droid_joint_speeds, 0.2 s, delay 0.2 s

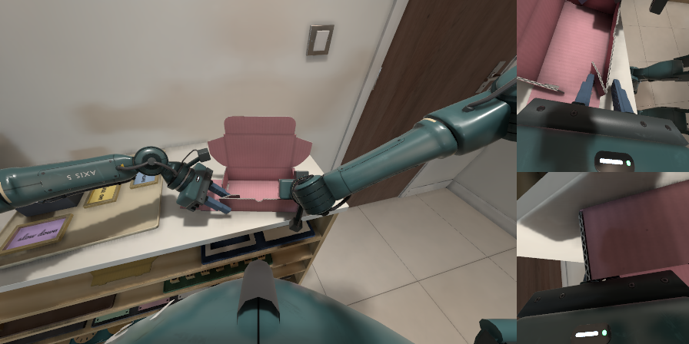R joints 108 25 -132 124 -146 69 -59, 484 -108 29, 74 -1 -68, 2 100 0, 9. L joints 78 55 -92 112 -69 46 -48, 412 87 36, -1 -70 -71, -100 1 0, 32. Torso joints 349. Base. Head 0 43. Camera 112 0 432, 73 0 -68, 0 -100 0

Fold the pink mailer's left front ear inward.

[0.00, 0.00, 0.00, 0.00, 0.00, 0.00, 0.00, 1.00, 0.02, -0.03, -0.01, 0.00, -0.05, 0.00, 0.06, 0.93, 0.000, 0.000, 0.000, 0.00, 0.00, 0.00]
